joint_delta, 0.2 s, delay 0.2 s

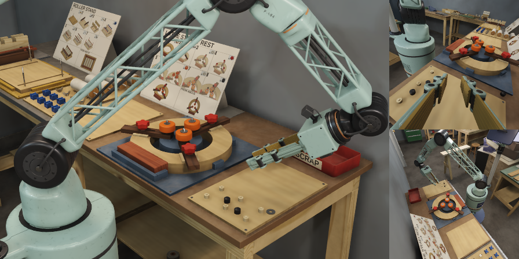R joints 134 43 95 19 96 15, -283 -483 104, 76 33 -56, 40 -92 1, 39. Torso joints 10. Camera -1154 538 827, 67 -60 -43, -67 -74 -1

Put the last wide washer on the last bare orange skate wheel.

R540556400435562458500
